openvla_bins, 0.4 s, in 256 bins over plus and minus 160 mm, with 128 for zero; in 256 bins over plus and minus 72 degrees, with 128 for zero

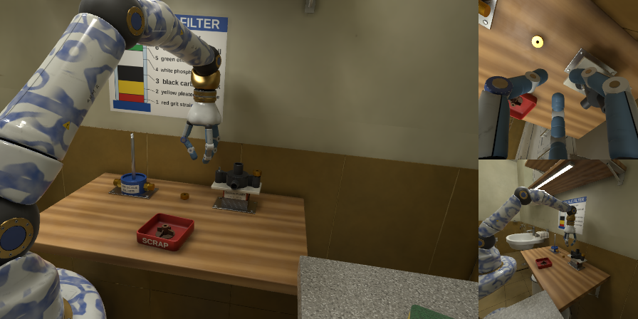R -99 -10 883, -6 95 30, 99 10 -9, 32, tips 0 -23 147, 21 12 146, -21 12 147. Base. Camera 414, 7 -95 -32

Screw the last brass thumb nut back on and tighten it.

94 170 147 134 50 103 56 128 128 128 128 128 128 128 128 128 128 128 128
